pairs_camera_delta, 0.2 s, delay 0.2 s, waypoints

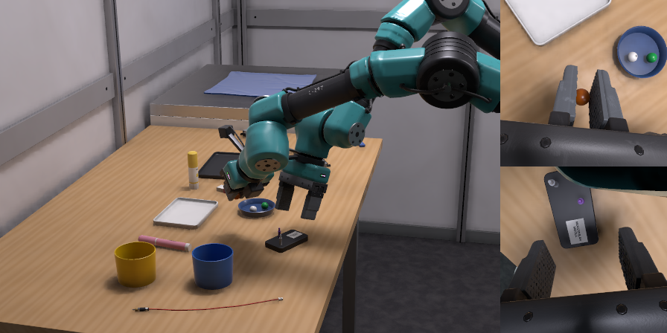R 98 92 1682, -25 97 6, -69 -22 69, 66. L -33 51 1694, -35 46 81, 87 -17 47, 16. Camera 723, -2 -94 -34

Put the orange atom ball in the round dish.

R: position x=+29 y=-56 z=+65 rotation rx=+2.3 ry=+6.9 rz=-3.8 | L: position x=-20 y=+10 z=+21 rotation rx=-0.4 ry=-1.4 rz=-1.0 grip=-16
